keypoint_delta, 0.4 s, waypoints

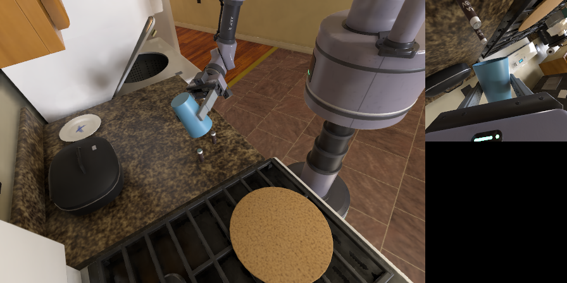R -101 376 460, -39 14 -91, 85 -32 -41, 68. Camera 529, -7 72 69, 99 10 0

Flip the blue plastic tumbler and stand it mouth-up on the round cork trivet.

R546481428543557494463474507
